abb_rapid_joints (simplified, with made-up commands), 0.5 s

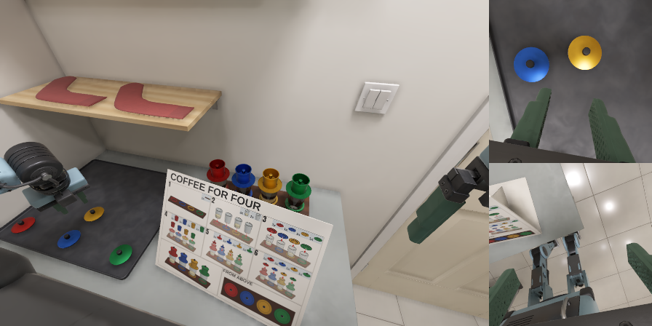R joints 129 50 -77 128 -57 104 -88, 300 -198 414, 0 0 -100, -14 -99 0, 110. L joints 99 94 -99 110 -116 74 86, 362 598 154, 15 32 -94, 90 -43 -1, 40. Torso joints 487. Base. Head 15 40. Camera 136 22 619, 74 20 -64, 26 -97 0
T_ROB_R: MoveAbsJ [129.2,49.8,-77.0,127.8,-57.5,104.0,-87.9], v10, fine, tool0;
T_ROB_R: g_MoveTo 110.0;
T_ROB_L: MoveAbsJ [99.4,93.8,-98.9,109.6,-115.9,74.4,86.4], v10, fine, tool0;
T_ROB_L: g_MoveTo 39.9;
Set_torso [486.5];
Set_base [0.0,0.0,0.0];
Set_head [15.0,40.0];

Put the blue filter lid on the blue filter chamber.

T_ROB_L: MoveAbsJ [91.1,94.3,-104.9,98.3,-113.2,59.7,89.3], v300, fine, tool0;
Set_base [-0.1,-0.1,0.0];
Set_head [14.8,40.0];
